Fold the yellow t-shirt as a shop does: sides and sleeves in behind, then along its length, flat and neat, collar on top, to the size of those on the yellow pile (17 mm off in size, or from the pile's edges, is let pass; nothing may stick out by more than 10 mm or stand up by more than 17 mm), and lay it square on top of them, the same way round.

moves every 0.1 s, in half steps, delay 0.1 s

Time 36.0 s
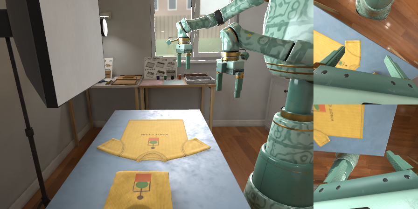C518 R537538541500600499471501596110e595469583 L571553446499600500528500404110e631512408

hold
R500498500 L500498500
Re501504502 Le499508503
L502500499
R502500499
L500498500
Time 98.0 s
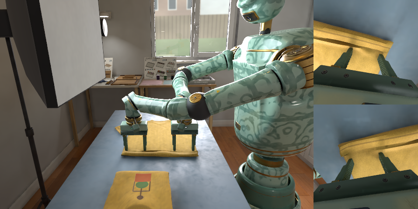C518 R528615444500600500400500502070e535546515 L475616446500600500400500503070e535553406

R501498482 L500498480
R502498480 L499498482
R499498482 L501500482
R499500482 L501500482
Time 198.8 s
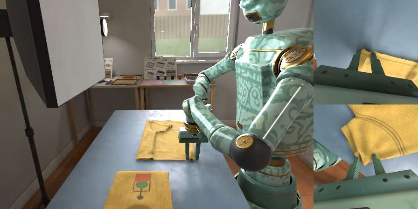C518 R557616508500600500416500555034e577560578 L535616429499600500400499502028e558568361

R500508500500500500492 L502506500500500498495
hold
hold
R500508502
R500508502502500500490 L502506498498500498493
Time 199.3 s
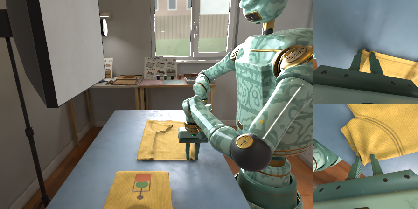C518 R557616508500600499416500555027e577560578 L535616429499600500400499502023e558568361

R500508502502500500490
R500508500500500500494 L502506500500500498495
hold
R500508502502500500494 L504506501500500498494
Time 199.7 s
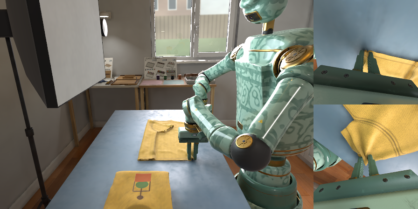C518 R557616508500600499416500555012e577560578 L535616429499600500400499502012e558568361

R500508502502500500494 L502508500500500500494
hold
hold
hold
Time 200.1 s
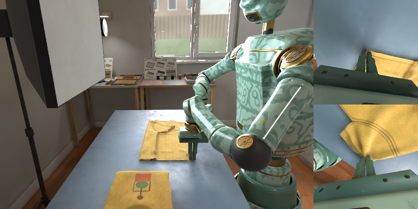C518 R557616508500600500416500555005e577560578 L535616429498600500400498502005e559568361

R500508502500500500490
hold
hold
hold
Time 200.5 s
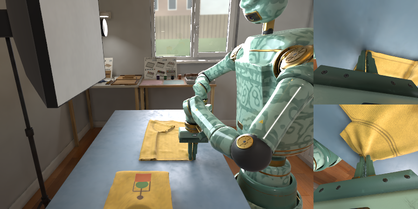C518 R557616508500600499416500555004e577560578 L535616429499600500400499502005e559568361

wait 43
R504502503502502488500 L506500499499502494500
R509494504502502476500 L511494498498502487500
R511488504501500472500 L513488498498500487500
R510484502499500471500 L512484500500500488500
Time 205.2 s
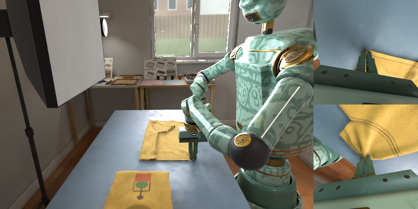C518 R558615508511599500417509555004e575559577 L536616429504600499400504503005e557568361

R502486500497494471500 L508488500501500486500
R494490501495488471500 L500494500499500484500
R489492502493486470500 L498496502499500484500
R487492502491486472500 L500494502501500484500
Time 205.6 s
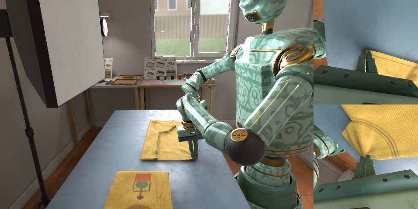C518 R558612509534594499418530549004e569556575 L537613429516599499401516502005e554564362

R487492502491486472500 L500494500501500484500
R487492502493486472500 L498494500499500484500
R487492502493486472500 L498496500499500484500
R487492502493484474500e476504475 L500496500501500484500
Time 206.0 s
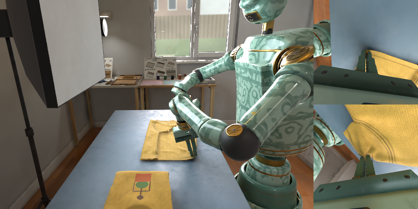C518 R555610509553585498422550538004e564555571 L537612429528596499404528502005e551562364

R482494501487482481500 L500496500501500484500
R477496502484480487500 L500494500501500486500
R473498503483480491500 L500494500499500486500
R473498503483480493500 L498496500499500486500
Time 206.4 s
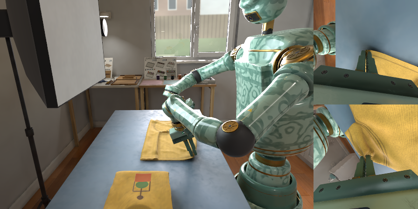C518 R550609509563578498424562521004e560556567 L537611429538592499408538502005e549560365

R473498503483480493500 L498496502501500486500
R473496501483478491500 L498496502501500486500
R473496501483478491500 L498496500500500488500
R473498503483480493500e477488479 L498496500500500488500
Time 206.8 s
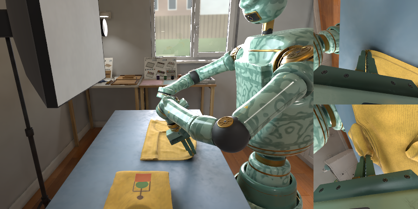C518 R544609510568573498427568501004e556556562 L536611429548588499412548502005e547559368

R473496503484484497500e479484484 L498496500500500490500
R473496503488488500500e482486486 L498496500500500490500
R473496501491488502500e484490487 L496496499500500492500
R473496501491490502500e485492485 L496496499499500494500
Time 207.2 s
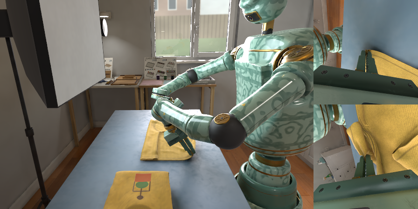C518 R539608510569572498428569488004e553553560 L536610429554584498416554502005e546558369

R471496501491490502500 L496498501499500494500
R473496501489490502500 L496498501500500492500
R474496499489490502500 L496498499500500492500
R471496501491490502500 L496496499499500494500
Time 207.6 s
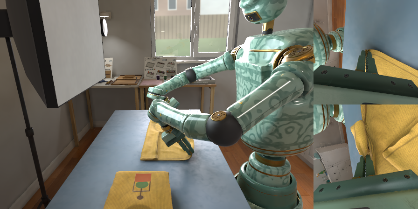C518 R532607511568573498429566477004e550552556 L534610429559581498419559502005e544557372

R471496501491488502500e485488483 L498496500501500494500
R475498501491490502500e486486485 L498496502501500494500
R484498499493494503500 L498498502
L500498500498500498500
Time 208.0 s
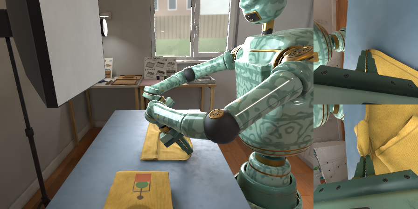C518 R527607511567574498429563468004e547550553 L533609429562578498422562502005e543556373

hold
L500500500
L500500500
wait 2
R500498500
R492496499498496502500 L494498501500500498500
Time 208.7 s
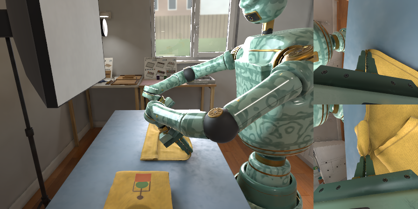C518 R527607511567574498429563468004e547550553 L533609429562578498422563502005e543556374

R484494499496494501500 L488498500501500494500
R478494498493492503500e488488486 L484498501501498492500
R478494496493492503500e486486485 L484498501501500494500
R478492496493492505500 L484498501501500494500
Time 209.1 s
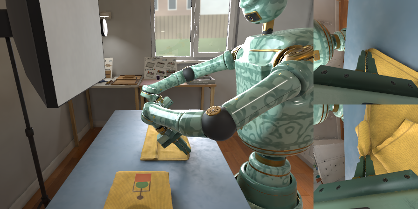C518 R523606510566575499430561463004e545548550 L531609429566575499425566502005e541555377

R478492498493492505500 L484498499501500494500
R478496498495494505500 L486500499501500496500
R480500498497494504500 L488502500498500498500
R480502496495494505500 L488504500498500498500
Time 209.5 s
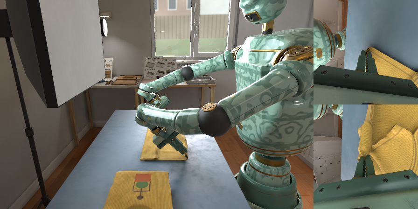C518 R518605510564577499430557457004e543547547 L527609429568573499427569502005e540554380

R478502496495494505500 L487504502501500496500
R480504496497496506500 L488504500
R482502497497496506500 L490504500500500498500
R488500498 L494502501
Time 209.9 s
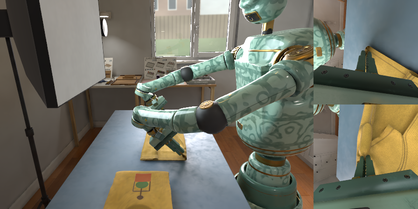C518 R514606509561579499430554453004e542548544 L524610429570571499429570502005e539554384

R496500499
hold
hold
hold
hold
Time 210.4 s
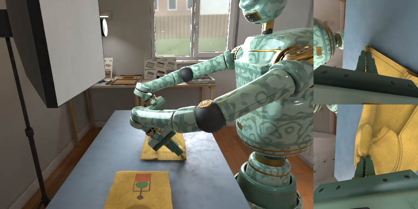C518 R512606509560580499430553452004e542548543 L524610429570571499429570502005e539553385

R494500497498498502500 L498500500
R487500495497496504500 L496500499
R483500493497494506500 L494500499
R483500493497496506500 L494500497498500500500
R485502493497496506500 L494500499
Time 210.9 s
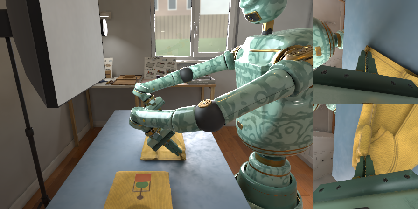C518 R510606508558581499430550449004e541548540 L523611429571571499429571502005e538553386

R485502493497496506500 L494500499
R485500493497496506500 L496500499
R485500493499496506500 L496500499
R491500496499496504500
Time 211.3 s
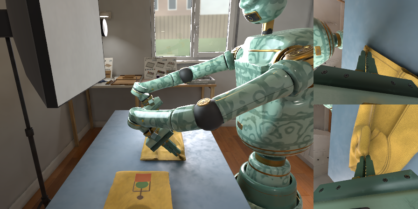C518 R507607506556583498429547447004e541549537 L521611429571571498429571501005e538553387

L500500500
hold
hold
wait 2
R504482501504508503500 L502494500499500504500
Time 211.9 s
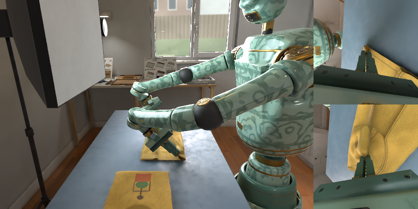C518 R505607506555584499430545445004e540549536 L521611429571571498429571501005e538553388

R506466499509516506500 L502488500500500508500
R510458500509518506500 L504484501502500513500
R516460501509518504500 L506484499502500513500
R522462500509518504500 L508486500500500510500e509502471
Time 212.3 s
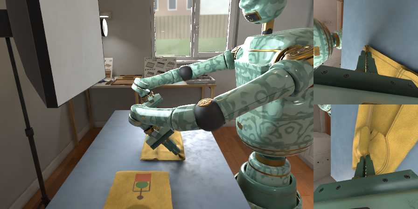C518 R507600506551586499423545456004e541544544 L521609429566576499425566502005e539552382

R528466501511518504500 L510486500500500510500e509506475
R532468502509518504500 L510488500500500512500
R538470501509518504500 L512488500500500512500
R542472502509518504500 L514490499500500510500
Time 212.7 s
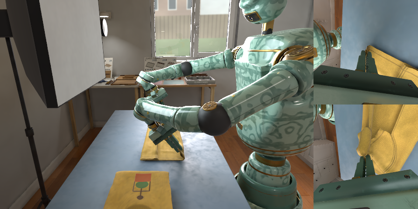C518 R513593506548588499416546470004e544539553 L523606429559581499419559502005e540553377

R546476503509518504500 L516492499500500510500
R549480501509518506500 L516494499500500510500
R551486501509520506500 L516494501500500510500
R553490502507520503500 L516494501500500510500
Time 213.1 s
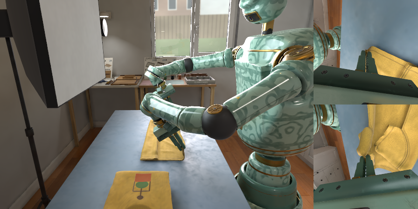C518 R522589507545589499412544483004e547536560 L526605429553585499415553502005e542553373

R555492502507518503500 L516496499500500512500
R557498503509518504500 L518500499500500512500
R557502503509520504500 L518500499500500510500
R557506503507520503500e523506527 L518502499500500510500
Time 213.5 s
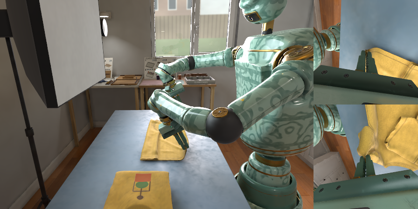C518 R535588507541591499409541501004e553534569 L530604429544590499410544502005e545554368

R555510502507518503500e524510525 L518504499502500513500
R555514502507518505500 L518506499500500512500
R553518502507520505500 L516506499500500510500
R551522501507520503500 L516508499500500510500
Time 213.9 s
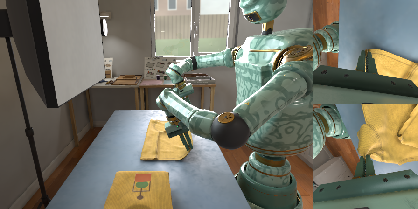C518 R546590508537593499408537516004e558536574 L534605429537593499407537502005e547556365

R547526501507520503500 L514510499500500512500
R543530500507520505500 L514510499500500512500
R538532501507520505500 L512510500500500512500
R536534503507520505500 L510512500500500512500
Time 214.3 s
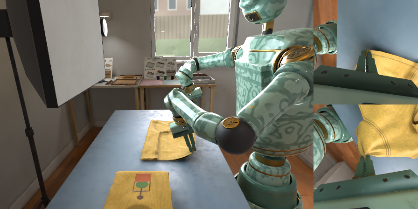C518 R554596508534594499410533529004e561538576 L536607429530596499404530502005e549558363

R530536502507518505500 L508512500500500510500
R526538501507520505500 L510514500500500510500
R518538501507520505500 L508514500500500512500
R514538501505520505500 L504514499500500512500
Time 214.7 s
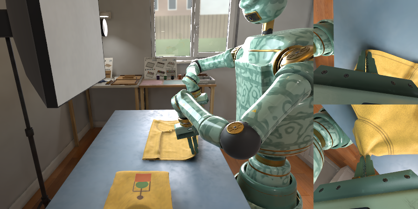C518 R562605508530595499415527546004e565543578 L538610429520598500402520502005e553562361

R508538500505518505500 L502512500500500510500
R504524501504512503500 L502508500501500506500
hold
hold
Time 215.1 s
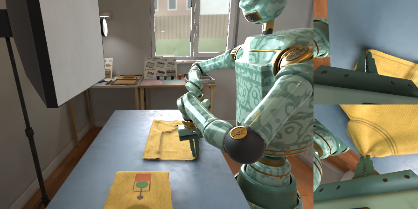C518 R563611508528596499420524555004e566546578 L539613429514599500401514502005e554563360

hold
hold
R502500500500498492500 L511500498
R502502502499496482500 L521502498
R502504502499496475500 L525502497498500502500
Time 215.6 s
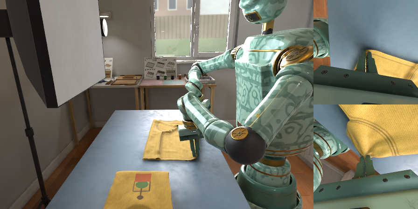C518 R563611508532595499420527554004e565546577 L540613428514599500401514502005e555563360

R502504502499496475500 L523502498498500500500e509508498
R497500504496492479500 L514498499499500494500
R491496502492488480500 L506496501500500488500
R489496502490486480500 L500496502501500486500
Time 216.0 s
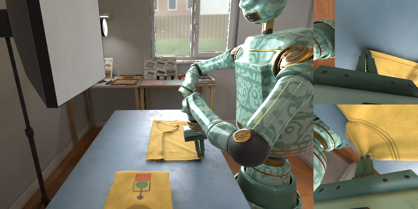C518 R563612509547588499424542549004e563546575 L544613428517599499401517502005e555564360

R489496502490486480500 L500496502501500486500
R489496502490488478500 L502494502501500486500
R489496504492488478500 L502494502501500486500
R489496504492486480500 L500496500501500486500
